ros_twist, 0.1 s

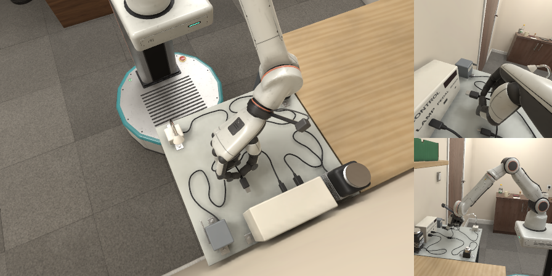R 712 -8 845, 43 -4 -90, -8 -100 1, 0, tips 25 54 155, 27 75 157, 9 63 95, -15 59 84, -31 58 76. Base. Camera 828 -164 1537, -34 17 -92, 45 89 0

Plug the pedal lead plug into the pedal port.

twist: {linear: {x: 0.050, y: 0.110, z: 0.027}, angular: {x: 0.00, y: -0.03, z: -0.03}}
gripper: {position: 0.000}
thumb: {thumb_x: 0.000, thumb_y: 0.000, thumb_z: 0.000}
index: {index_x: 0.000, index_y: 0.000, index_z: 0.000}
middle: {middle_x: 0.000, middle_y: 0.000, middle_z: 0.000}
ring: {ring_x: 0.000, ring_y: 0.000, ring_z: 0.000}
little: {little_x: 0.000, little_y: 0.000, little_z: 0.000}
cmd_vel: {linear: {x: 0.000, y: 0.000}, angular: {z: 0.00}}
